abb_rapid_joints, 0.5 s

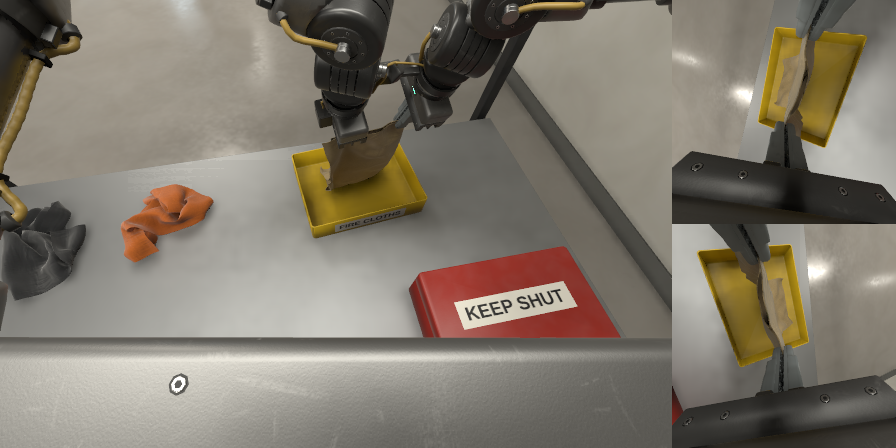R joints 107 25 -109 106 -60 -7 63, 582 -127 252, 33 19 -92, 89 26 38, 3. L joints 113 -6 -116 97 -65 -2 117, 547 -11 252, 38 2 -92, -89 -26 -37, 2. Torso joints 797. Base. Head 0 61. Camera 116 0 675, 48 0 -87, 0 -100 0
T_ROB_R: MoveAbsJ [106.5,25.3,-109.2,106.1,-60.1,-6.5,63.3], vmax, fine, tool0;
T_ROB_R: g_MoveTo 2.7;
T_ROB_L: MoveAbsJ [113.4,-5.8,-115.6,97.2,-65.2,-2.0,117.3], vmax, fine, tool0;
T_ROB_L: g_MoveTo 2.4;
Set_torso [796.8];
Set_base [0.0,0.0,0.0];
Set_head [0.1,61.0];

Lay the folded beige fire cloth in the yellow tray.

T_ROB_R: MoveAbsJ [104.1,25.9,-109.9,108.5,-61.0,-6.3,64.8], vmax, fine, tool0;
T_ROB_R: g_MoveTo 0.1;
T_ROB_L: MoveAbsJ [110.0,-6.1,-115.0,98.9,-64.8,-2.1,119.5], vmax, fine, tool0;
T_ROB_L: g_MoveTo 0.0;
Set_base [-0.2,0.0,0.0];
